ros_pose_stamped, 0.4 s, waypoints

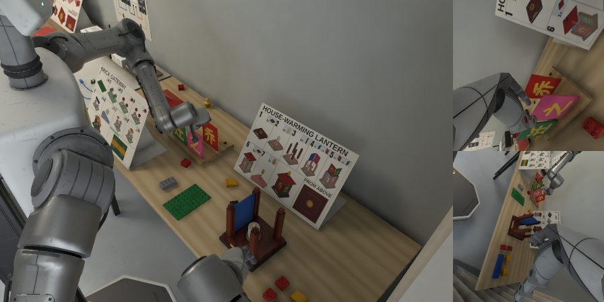R 289 -432 333, 42 -31 -85, 37 92 -15, 104, tips 9 -10 133, 25 112 135, 7 113 135, -11 113 131. L 542 307 159, -9 57 -82, -99 -16 0, 14, tips 15 -30 134, 16 -72 135, 6 -47 80, -11 -44 71. Base. Camera 61 -699 1031, 40 63 -67, 85 -53 1
right_pose: {position: {x: 0.2885, y: -0.4315, z: 0.3330}, orientation: {x: 0.165, y: 0.949, z: -0.121, w: 0.241}}
right_gripper: {position: 0.1037}
right_thumb: {thumb_x: 0.0088, thumb_y: -0.0100, thumb_z: 0.1331}
right_index: {index_x: 0.0249, index_y: 0.1123, index_z: 0.1349}
right_middle: {middle_x: 0.0065, middle_y: 0.1127, middle_z: 0.1353}
right_ring: {ring_x: -0.0114, ring_y: 0.1131, ring_z: 0.1313}
left_pose: {position: {x: 0.5421, y: 0.3066, z: 0.1592}, orientation: {x: -0.726, y: 0.617, z: 0.231, w: 0.197}}
left_gripper: {position: 0.0135}
left_thumb: {thumb_x: 0.0152, thumb_y: -0.0297, thumb_z: 0.1337}
left_index: {index_x: 0.0162, index_y: -0.0716, index_z: 0.1353}
left_middle: {middle_x: 0.0064, middle_y: -0.0473, middle_z: 0.0800}
left_ring: {ring_x: -0.0108, ring_y: -0.0436, ring_z: 0.0714}
base: {forward: 0.0000, left: 0.0000, turn_left: 0.000}

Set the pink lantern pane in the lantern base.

right_pose: {position: {x: 0.2887, y: -0.4315, z: 0.3330}, orientation: {x: 0.164, y: 0.949, z: -0.122, w: 0.241}}
right_thumb: {thumb_x: 0.0088, thumb_y: -0.0099, thumb_z: 0.1331}
right_index: {index_x: 0.0249, index_y: 0.1122, index_z: 0.1349}
left_pose: {position: {x: 0.5427, y: 0.3060, z: 0.1328}, orientation: {x: -0.726, y: 0.618, z: 0.230, w: 0.197}}
left_gripper: {position: 0.0074}
left_thumb: {thumb_x: 0.0152, thumb_y: -0.0337, thumb_z: 0.1337}
left_index: {index_x: 0.0162, index_y: -0.0666, index_z: 0.1353}
left_middle: {middle_x: 0.0062, middle_y: -0.0474, middle_z: 0.0803}
left_ring: {ring_x: -0.0108, ring_y: -0.0433, ring_z: 0.0707}
